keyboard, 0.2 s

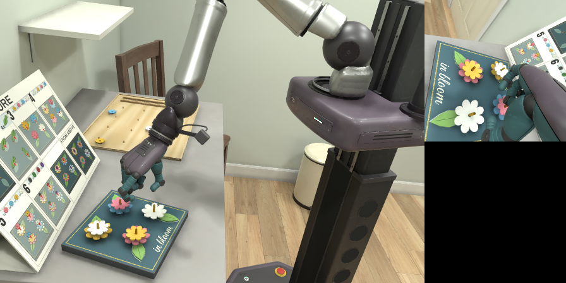R -101 533 687, 0 100 0, -69 -1 -72, 29, tips 16 17 107, 16 77 107, 6 44 74, -10 40 66, -21 39 59. Base. Camera 1429, 5 48 88, 99 -11 0

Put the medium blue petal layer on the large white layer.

> w46 e3
